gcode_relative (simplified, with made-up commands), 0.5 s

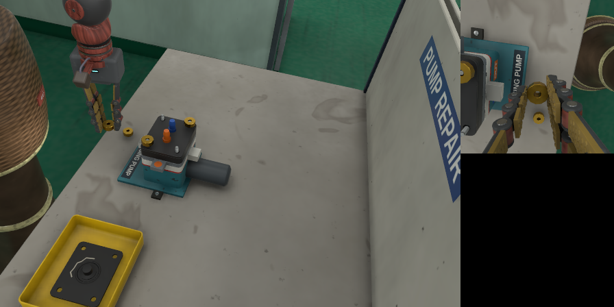R 391 -168 154, 0 0 -100, -98 19 0, 25. Camera 524 -852 737, 16 69 -71, 99 -13 10

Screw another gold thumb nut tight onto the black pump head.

G91 G1 X94.4 Y-46.1 Z33.1 A0.2 B-0.2 C17.3 S14.4
